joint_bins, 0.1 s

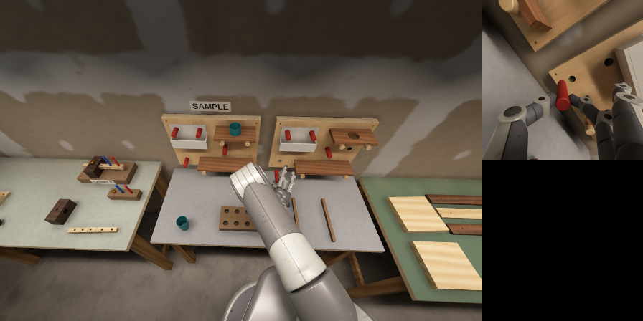R joints -56 84 -23 111 52 -97 89, 628 287 156, 90 39 -20, 37 -43 82, 18, tips 0 -22 175, 30 102 174, 0 19 177, -30 95 176. Torso joints 950. Base. Head 28 50. Camera 8 193 1045, 57 30 -77, 47 -88 0

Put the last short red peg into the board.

133 137 127 116 137 113 133 4 128 128 128 128 128 128 128 128 128 128 128 128 128 128 128 128 128 128
